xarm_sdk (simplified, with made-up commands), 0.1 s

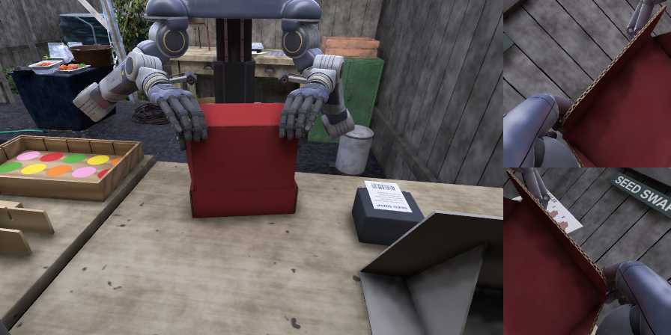R 519 -115 197, 50 24 -83, 67 50 55, 80, tips 15 -2 124, 20 94 125, 4 93 126, -13 93 122, -28 95 107. L 522 101 198, 50 -24 -83, -67 50 -55, 81, tips 14 2 124, 21 -93 125, 4 -93 125, -12 -94 121, -27 -91 108. Base. Camera 1084 -45 445, -87 9 -49, 9 100 2
right.set_servo_cartesian([519.4, -115.3, 197.3, 146.5, 5.1, 123.1])
right.set_gripper_position(712)
right.move_thumb(15.1, -1.5, 124.3)
right.move_index(19.8, 94.4, 125.4)
right.move_middle(3.8, 93.3, 125.7)
right.move_ring(-12.7, 93.4, 122.0)
right.move_little(-27.9, 94.9, 107.1)
left.set_servo_cartesian([521.6, 100.9, 198.1, -146.3, 5.1, -123.2])
left.set_gripper_position(714)
left.move_thumb(14.2, 2.4, 124.4)
left.move_index(21.1, -93.1, 125.5)
left.move_middle(3.8, -93.4, 125.2)
left.move_ring(-12.3, -93.9, 121.4)
left.move_little(-27.1, -91.1, 108.4)
base.move(0.0, 0.0, 0.0)

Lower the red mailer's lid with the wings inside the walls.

right.set_servo_cartesian([518.5, -107.5, 196.2, 148.5, -1.3, 129.7])
right.set_gripper_position(584)
right.move_thumb(16.7, 0.6, 124.6)
right.move_index(21.6, 92.7, 125.4)
right.move_middle(3.8, 93.5, 125.7)
right.move_ring(-12.7, 93.6, 122.0)
right.move_little(-27.8, 95.0, 107.3)
left.set_servo_cartesian([520.3, 91.6, 196.1, -148.3, -1.1, -130.3])
left.set_gripper_position(584)
left.move_thumb(16.2, -1.6, 125.4)
left.move_index(21.4, -92.7, 125.6)
left.move_middle(3.8, -93.0, 125.2)
left.move_ring(-12.3, -94.2, 121.4)
left.move_little(-28.0, -94.5, 106.6)
